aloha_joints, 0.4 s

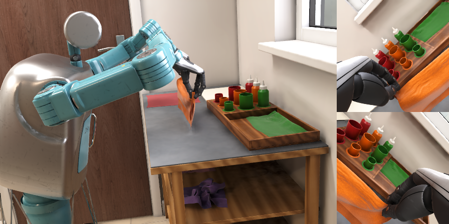R joints 129 17 -84 104 71 -93 84, 577 -7 138, 1 1 -100, 100 4 1, 0, tips 15 40 126, 22 50 126, 6 50 125. L joints 129 52 -77 122 78 -95 70, 554 204 162, -1 0 -100, -100 -4 1, 0, tips 16 -61 116, 22 -63 124, 4 -56 122. Torso joints 70. Base. Camera 428 -1248 442, 4 96 -28, 99 -7 -9
[2.259, 0.910, -1.344, 2.130, 1.353, -1.666, 1.221, 0.00, 0.016, -0.061, 0.116, 0.022, -0.063, 0.124, 0.004, -0.056, 0.122, 2.253, 0.299, -1.458, 1.819, 1.236, -1.627, 1.460, 0.00, 0.015, 0.040, 0.126, 0.022, 0.050, 0.126, 0.006, 0.050, 0.125, 0.070, 0.000, 0.000, 0.000]

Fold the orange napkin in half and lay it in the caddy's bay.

[2.270, 0.685, -1.392, 2.017, 1.305, -1.682, 1.344, 0.00, 0.019, -0.072, 0.110, 0.020, -0.046, 0.118, 0.005, -0.053, 0.120, 2.240, 0.488, -1.464, 1.864, 1.239, -1.565, 1.309, 0.00, 0.019, 0.077, 0.107, 0.018, 0.026, 0.113, 0.005, 0.040, 0.119, 0.070, 0.000, 0.000, 0.000]
